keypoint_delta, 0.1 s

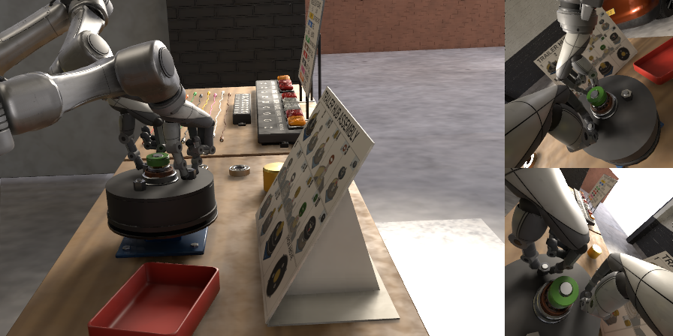R -132 348 1109, 0 100 -1, 53 1 85, 5, tips 16 37 134, 16 68 135, 7 47 76, -11 43 67. L -218 347 1160, -1 100 -1, -98 -1 18, 5, tips 16 -36 134, 17 -67 135, 7 -47 77, -11 -43 69. Base. Camera 487, -1 30 95, 100 4 0

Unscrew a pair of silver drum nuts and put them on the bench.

R500499499512500502490500500t501517495i503481493m500500497r500500497 L498499499508500490497500511t500490497i502514496m500500498r500500497 B500500500
